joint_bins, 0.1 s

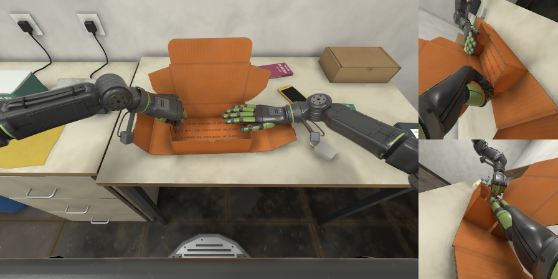R joints 55 49 -72 80 140 -55 -87, 473 -129 7, 0 50 -87, 7 87 50, 28, tips 53 105 73, 27 143 97, 4 154 102, -18 144 97, -40 123 85. L joints 76 51 -88 108 79 -42 -34, 490 114 49, 38 2 -93, -9 100 -1, 0, tips 14 -40 124, 21 -51 124, 6 -52 123, -10 -43 56, -22 -42 51. Torso joints 410. Base. Head 0 55. Camera 93 0 518, 57 0 -82, 0 -100 0

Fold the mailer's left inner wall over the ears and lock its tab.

128 127 128 127 128 127 127 82 128 128 128 128 128 128 128 128 128 128 128 128 128 128 128 128 128 128 128 128 128 128 0 128 128 128 128 128 128 128 128 128 128 128 128 128 128 128 128 128 128 128 128 128
